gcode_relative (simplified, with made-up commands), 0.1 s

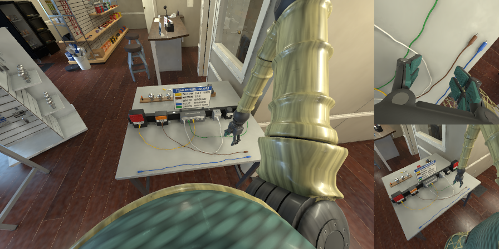R 476 -545 108, 1 0 -100, -100 5 -1, 76. Base. Camera 121 -35 843, 61 -29 -74, -43 -90 0

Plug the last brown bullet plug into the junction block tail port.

G91 G1 X-19.1 Y-19.4 Z-1.2 A0.1 B-0.2 C-3.9 S75.6
